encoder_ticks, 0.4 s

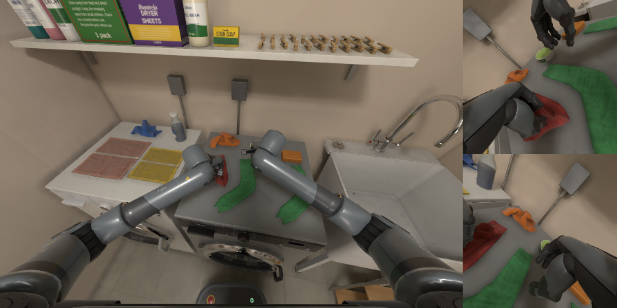R joints 31 36 -43 108 19 -79 54, 599 -109 958, 0 1 -100, 100 2 0, 37, tips 16 20 123, 26 74 125, 6 74 125, -15 74 121. L joints 28 37 -48 110 26 -71 39, 553 68 909, -6 2 -100, -93 37 6, 3, tips 19 -42 122, 25 -62 125, 6 -61 124, -13 -55 121. Torso joints 721. Base. Head 0 46. Camera 131 0 1478, 70 0 -72, 0 -100 0
2404,2457,1562,3277,2267,1147,2663,37,16,20,123,26,74,125,6,74,125,-15,74,121,2372,2467,1505,3298,2340,1241,2490,3,19,-42,122,25,-62,125,6,-61,124,-13,-55,121,721,0,0,2048,2049,2569

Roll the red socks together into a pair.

2404,2457,1562,3278,2267,1147,2664,37,16,20,124,26,73,124,6,73,125,-15,74,121,2445,2414,1508,3212,2410,1146,2508,0,22,-68,108,23,-40,116,6,-51,120,-13,-55,121,721,0,0,2048,2049,2569
